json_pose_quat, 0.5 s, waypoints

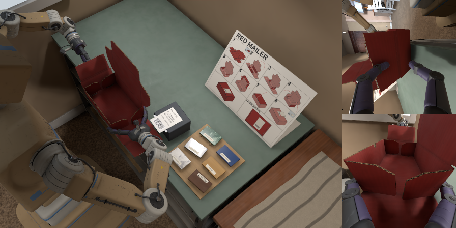R 391 -102 788, 16 96 -24, 99 -16 0, 126, tips 0 -87 137, 0 92 135. L 449 194 842, -20 -92 -32, 7 32 -95, 44, tips 0 31 146, 0 -30 146. Base. Camera -7 -754 1985, 39 37 -84, 69 -73 0
{"right": {"position": [0.391, -0.102, 0.788], "rotation": [0.398, -0.600, -0.510, -0.472], "gripper": 0.126, "thumb": [0.000, -0.087, 0.137], "index": [0.000, 0.092, 0.135]}, "left": {"position": [0.449, 0.194, 0.842], "rotation": [0.061, -0.087, -0.809, 0.578], "gripper": 0.044, "thumb": [0.000, 0.031, 0.146], "index": [0.000, -0.030, 0.146]}, "base": [0.000, 0.000, 0.000]}

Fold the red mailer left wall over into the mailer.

{"right": {"rotation": [0.398, -0.600, -0.510, -0.471], "thumb": [0.000, -0.085, 0.138], "index": [0.000, 0.088, 0.137]}, "left": {"position": [0.444, 0.174, 0.848], "rotation": [0.056, -0.073, -0.790, 0.606], "gripper": 0.045, "index": [0.000, -0.031, 0.147]}}
